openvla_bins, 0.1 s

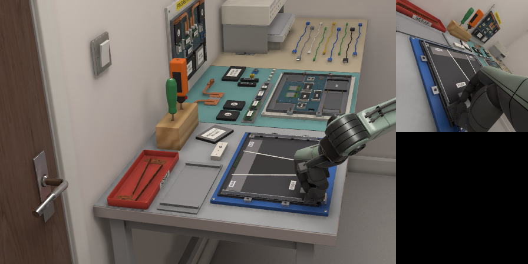R 270 147 1439, 11 85 52, -32 -46 82, 0, tips 22 45 129, 25 66 131, 8 53 80, -13 50 72. Base. Camera 753, -5 -91 -42

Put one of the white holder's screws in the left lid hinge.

128 128 128 128 128 128 5 128 127 128 128 129 128 128 127 130 128 128 130 128 128 128
